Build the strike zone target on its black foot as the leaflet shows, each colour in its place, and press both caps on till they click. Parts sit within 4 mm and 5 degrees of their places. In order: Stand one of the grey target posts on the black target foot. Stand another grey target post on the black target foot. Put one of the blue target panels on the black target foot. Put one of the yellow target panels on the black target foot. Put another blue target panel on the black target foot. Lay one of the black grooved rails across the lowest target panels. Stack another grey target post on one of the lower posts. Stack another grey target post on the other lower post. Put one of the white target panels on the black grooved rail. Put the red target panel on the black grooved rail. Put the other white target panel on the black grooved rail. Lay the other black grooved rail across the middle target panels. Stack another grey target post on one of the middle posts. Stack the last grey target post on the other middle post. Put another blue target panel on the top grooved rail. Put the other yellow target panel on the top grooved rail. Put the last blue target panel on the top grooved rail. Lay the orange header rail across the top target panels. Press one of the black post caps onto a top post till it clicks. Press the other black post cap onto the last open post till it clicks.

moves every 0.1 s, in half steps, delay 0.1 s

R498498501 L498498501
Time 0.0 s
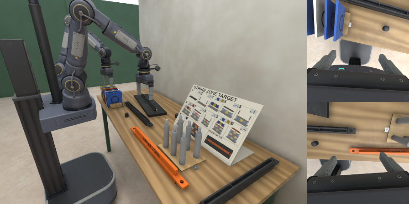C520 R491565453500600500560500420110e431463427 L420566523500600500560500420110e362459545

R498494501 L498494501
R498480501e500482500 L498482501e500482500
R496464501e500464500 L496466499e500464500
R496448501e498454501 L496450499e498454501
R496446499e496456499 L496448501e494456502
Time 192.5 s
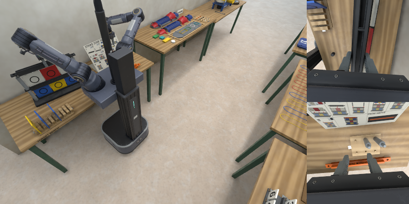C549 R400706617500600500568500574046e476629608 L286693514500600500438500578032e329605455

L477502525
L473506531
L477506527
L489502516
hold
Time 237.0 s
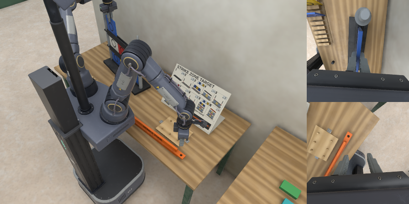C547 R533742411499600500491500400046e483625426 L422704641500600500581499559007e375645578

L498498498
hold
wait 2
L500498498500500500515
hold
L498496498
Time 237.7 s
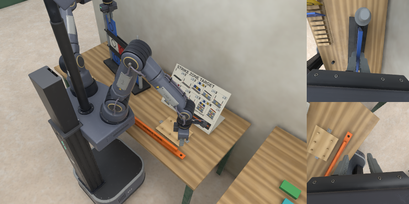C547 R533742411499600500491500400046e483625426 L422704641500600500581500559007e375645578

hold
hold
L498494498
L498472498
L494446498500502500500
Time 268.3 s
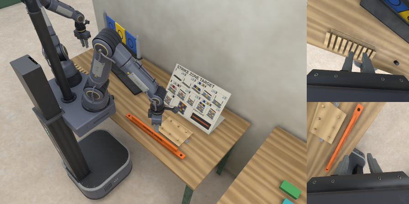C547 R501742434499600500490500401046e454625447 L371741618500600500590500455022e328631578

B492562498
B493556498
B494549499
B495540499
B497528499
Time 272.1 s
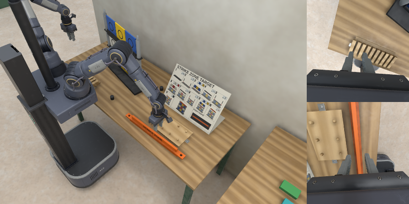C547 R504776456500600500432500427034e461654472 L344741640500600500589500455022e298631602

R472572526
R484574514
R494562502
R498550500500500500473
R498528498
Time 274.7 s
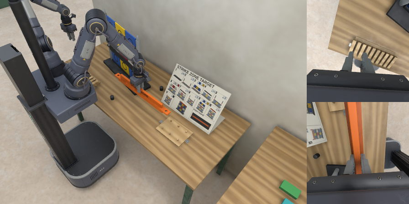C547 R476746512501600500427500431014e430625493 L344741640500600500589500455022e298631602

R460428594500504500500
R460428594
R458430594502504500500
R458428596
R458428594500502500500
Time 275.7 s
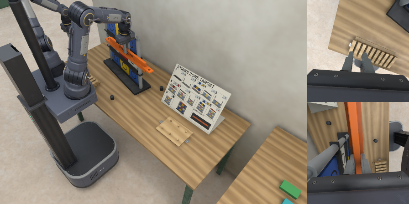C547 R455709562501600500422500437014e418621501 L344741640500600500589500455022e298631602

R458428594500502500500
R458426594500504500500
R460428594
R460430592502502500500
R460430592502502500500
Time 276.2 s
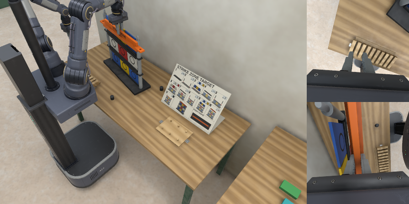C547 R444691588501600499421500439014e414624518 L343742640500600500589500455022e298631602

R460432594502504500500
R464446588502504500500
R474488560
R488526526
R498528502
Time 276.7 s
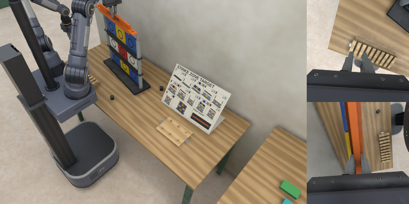C547 R435680608501600499419500441014e411630534 L343742640500600500589500455022e298631602

hold
hold
hold
hold
hold
R502498496
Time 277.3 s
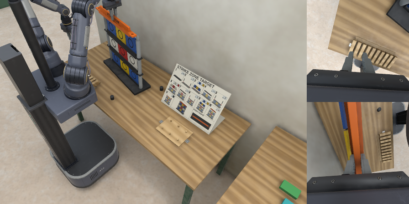C547 R435684609501600500419500441014e411630534 L343742640500600500589500455022e298631602

R504498494
hold
hold
hold
R514498508
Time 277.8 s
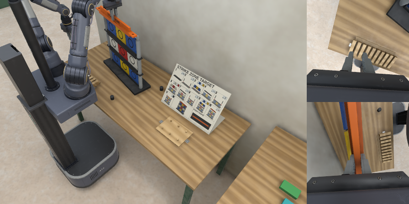C547 R436684608501600500419500441014e411630534 L343742640500600500589500455022e298631602

R528500518
R534504522
R528504518
R516500510
hold
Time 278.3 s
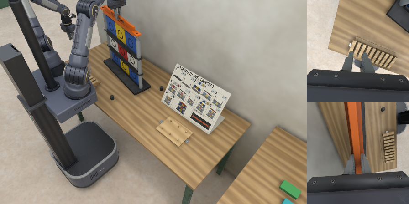C547 R442685614501600500419500441014e414635540 L343742640500600500589500455022e298631602

hold
hold
hold
R502500496
R502504496
R500506496
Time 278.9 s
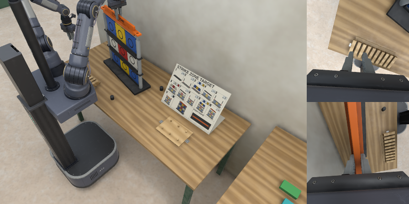C547 R442685614501600500419500441014e414636541 L343742640500600500589500455022e298631602

R500506496
R500508496
R500510496
R500508496
R500508496
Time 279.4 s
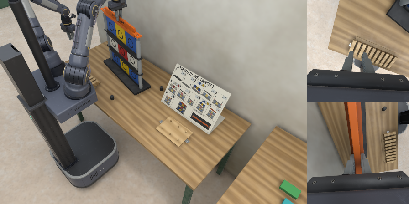C547 R442688614501600500419500441014e414635540 L343742640500600500589500455022e298631602

R500508496
R500508496
R500508496
R500508496
R500508496
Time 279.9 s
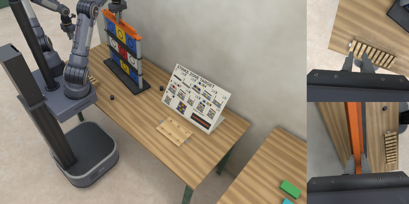C547 R442691614501600500419500441014e414635540 L343742640500600500589500455022e298631602

R500508496
R500508496
R500510496
R500510498
R500508496
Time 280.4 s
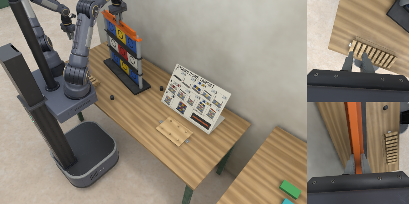C547 R442694614500600500419501441014e414635540 L343742640500600500589500455022e298631602

R500508496
R500498498
hold
R500498496
hold
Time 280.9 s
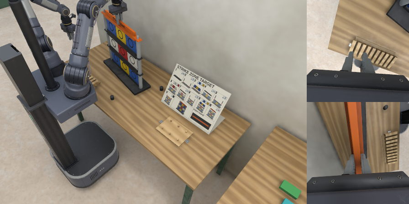C547 R442694614500600500419500441014e415635540 L343742640500600500589500455022e298631602

hold
hold
R500498496498500500520 L516508476500508500528
R500496496 L536520454500518500500
L556534430500528500500
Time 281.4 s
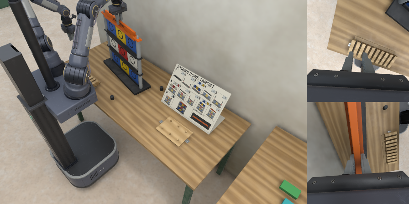C547 R442694614500600500419500441014e415635540 L347744636500600500586500449023e299632604

L568540416500534500500
L572544406500536500500
R500494496 L576546404500536500500e560540572
R500474496 L576546406500536498500e576546574
R500448492 L576544406500538498500e596550566
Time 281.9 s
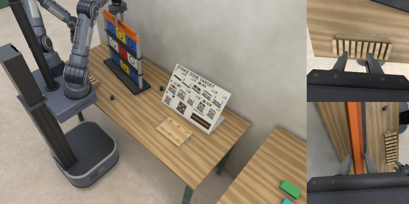C547 R442692614500600499419500441034e415635540 L366756613500600500566500425050e312640620

R502434466500490500500 L574544406500538500500e614554556
R504442434500478500500 L572544408500536500500e626558542
R506476406500468500500 L574546404500536498500e636560526
R506518392500464500500 L576546404500536498500e640562508
R506542388500464500500 L574544408500536500500e636562492
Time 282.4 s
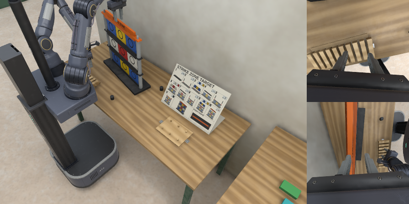C547 R444683599501600500430500429034e415628529 L383767591500600500540500408050e339652629

R506546384500462500500 L574544406500538500500e634564476
R506546384500462500500 L574546406500538498500e626564462
R506548386498460502500 L574546406500538498500e616564450
R510548390498460502500 L572544410500536500500e602560444
R518550392498460500500 L572544410500536500500e594562436
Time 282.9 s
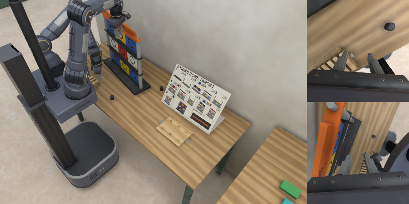C547 R446695570500600500459500409034e417621501 L404779567500600500507500400050e373669622

R524550396500460500500 L572544412500536498500e582560432
R528552396500458500500 L570544414500536498500e572558428
R534552398498456500500 L556534430500528498500e552550442
R542554400498454500500 L540524446500520498500e536534454
R546556408498454500500 L520510474500510498500
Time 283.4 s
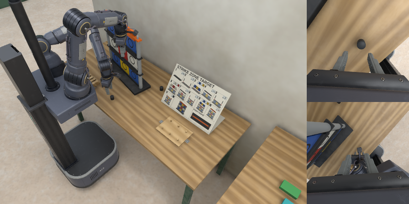C547 R454709543500600500496500400034e417621481 L421790546500600500478500403050e394684605

R550558408498452500500 L506504492
R552558410500452500500 L498498502498500500500
R552560414500454500500 L498498502
R544572428500462498500
R532582446498470498500
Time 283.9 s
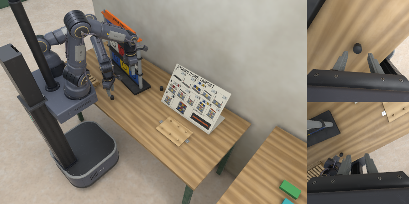C547 R469728518500600500539500408034e420622480 L423791544500600500475500403050e396686602

R518578466498482498500
R504558486500492500500
R498530498
hold
hold
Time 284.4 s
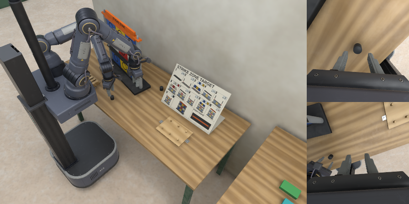C547 R472741514500600500547500412034e427624487 L423791544500600500475500403050e396686602

hold
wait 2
R494498502 L496500500
R494498504
R494498504
hold
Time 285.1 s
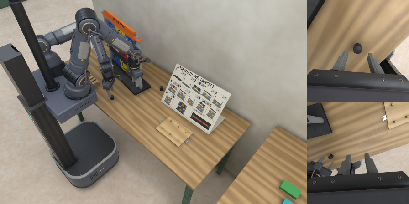C547 R472741514500600500547500412034e426624487 L422791544500600500475500403050e396686602

hold
hold
L498526502
L498552502
L498562500
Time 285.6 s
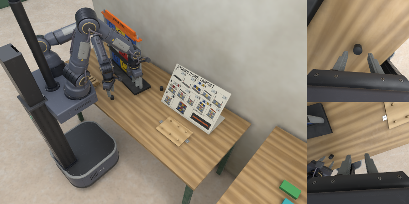C547 R471741514500600500547500412034e426624487 L422795545500600500475500403050e396687601

L498556500500500498462
L498536500
L498512500
L498500500500500500500
hold
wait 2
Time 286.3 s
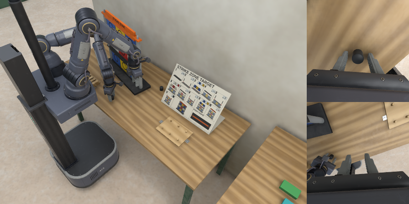C547 R471741514500600500547500412034e426624487 L422805545500600500475500403050e398695599

hold
hold
hold
hold
R516506522502490496516 L498472500e494488510
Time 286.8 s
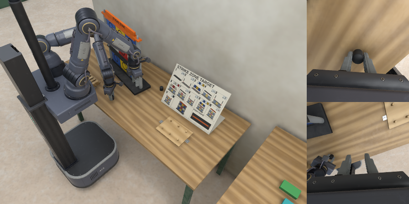C547 R471741514500600500547500412034e426624487 L422805545500600500475500403027e398695599

R536516548506480494500 L498442502e488466516
R554524572508470492500 L500410506e482444518
R568530588512462492500 L498392508e474428522
R574532596512458490500 L496382514e466426526
R576534598514458490500 L494382522e458428530
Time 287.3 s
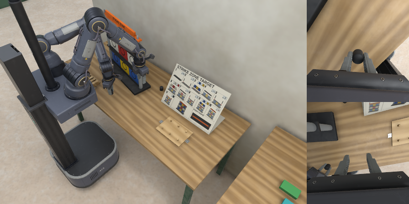C547 R484747531504600507567502426050e439630500 L423785546500600500475500403027e393680604

R576534600514458488500 L492380532e448428536
R576536598514458488500 L492382540e442432538
R572544594512458490500 L492388548e436440540
R568558588512462490500 L490392556e432446538
R558576578512466490500 L490396566e424450540
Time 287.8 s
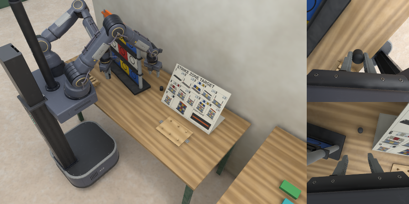C547 R502756553507598519588502453050e453643509 L421757554501600500475500403027e380665612

R548590564510472492500 L490402574e424458536
R534606544508480494500 L488410582e422464534
R520608526504488496500 L488416586e424470530
R508594512502494496500 L488420592e426476528
R502568504 L486424596
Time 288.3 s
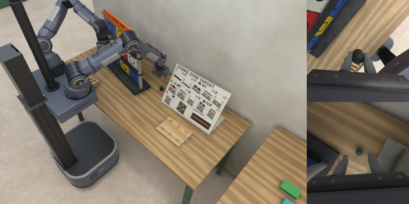C547 R514781568507596527596501473050e468668516 L419732574500600500475500403027e359654622

R500534500 L486430596
L486430600
L486430600
L486430600e458496508
L488432598e468500508
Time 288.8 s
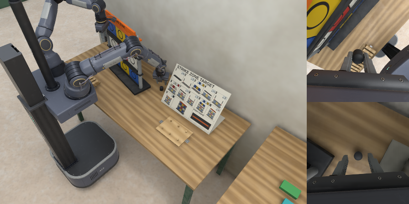C547 R514790569508596528597500474050e470676517 L416711602500600499475499403027e339648626

L488430600e476498506
L486430598e484496502
L486430598e494500500
L486430600e504504500
L488432598e516502498
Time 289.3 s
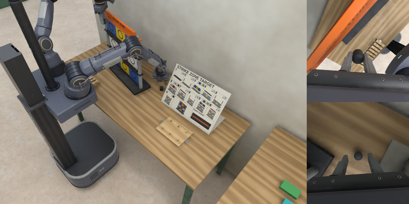C547 R514790569508596528597499474050e470676517 L413695626500600499475499403027e335648626

L486432596e526492488
L488436596e538486480
L488464592e540500490
L490498584
L492532552
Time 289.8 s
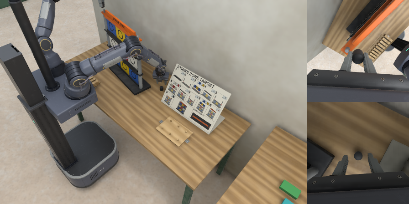C547 R514790569508596528597499474050e470676517 L409680654500600499475499403027e342648625

L496544522
L496534502
hold
L498500496500500500500
hold
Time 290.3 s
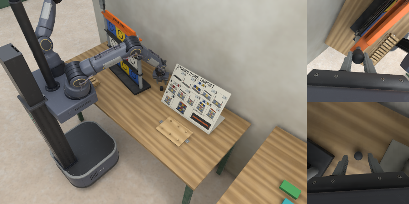C547 R514790569508596528597499474050e470676517 L409687659500600500475500403027e340649626

hold
hold
R498498498
R500498496
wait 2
R498498500
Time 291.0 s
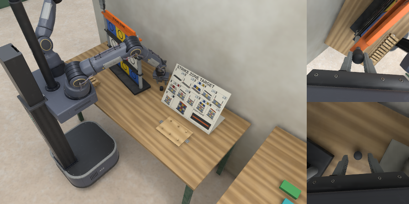C547 R514790569508596528597499474050e470676517 L409687659500600499475500403027e341649626

L498498500
L500498498
L504500496
L504502496
L502506498
L498508498
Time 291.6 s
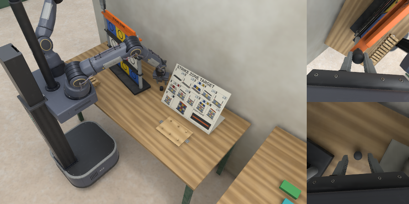C547 R514790569508596528597499474050e470676517 L410687659500600500475500403027e341650627

L496510498
L496510498
L498510498
L498510500
L498510500
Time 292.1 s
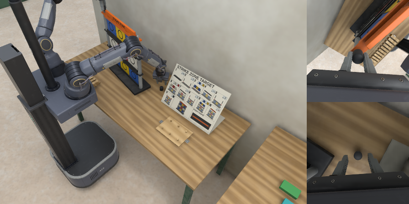C547 R514790569508596528597499474050e470676517 L410690659500600500475500403027e340650627

L498510498
L498510498
L498510498
L498508498
L498508498
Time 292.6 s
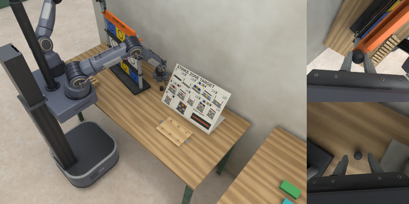C547 R514790569508596528597499474050e470676517 L410693659500600500475500403027e339651628

L498510498
L498514498
L498518500
L498522500
L498528500
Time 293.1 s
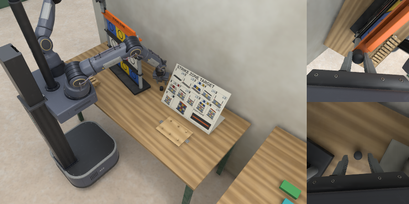C547 R514790569508596528597499474050e470676517 L410693659501600500475500403027e339651628

L498532500
L500534500
L500538500
L498544500
L498546500
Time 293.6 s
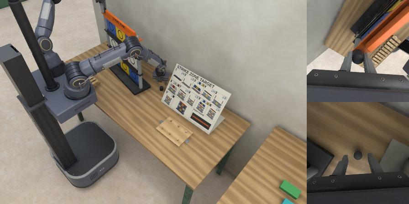C547 R514790569508596528597499474050e471676517 L410694658501600500475501403027e339651628

L498544500
L498542500
R500500500 L498500502500500500500
hold
hold
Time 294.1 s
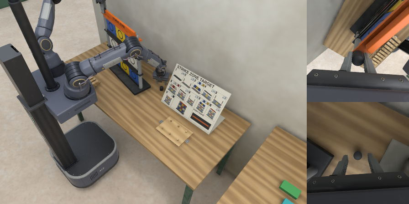C547 R514791569508596528597500474050e471676517 L410695659501600500475500403027e339651628

L496500496500500500500
R496496498
hold
R498506502 L498500498500502502524
R498532506 L498498498
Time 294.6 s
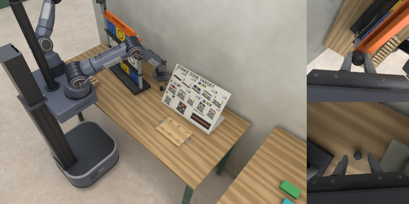C547 R514791569508596528597499474050e471676517 L410695659500600500475500403027e339651628

R498554506
R498560504
R498550502500500500462
R498530500
R500512498 L496492500
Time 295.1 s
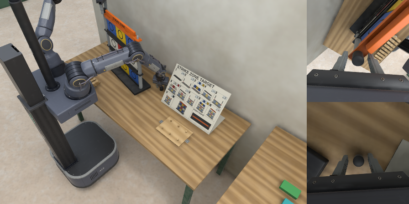C547 R514804570507596528597500474050e473687520 L410695659500600500474500403051e339651628

L496470498
L498450498
L500446498
L498456498
L498474498
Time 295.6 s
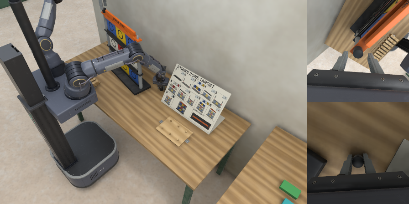C547 R514804570508596528597500474027e473687520 L410686659500600500474500403051e342649626

hold
hold
hold
hold
R498470498 L488486496500494500500
R498438500 L474478492500486500500
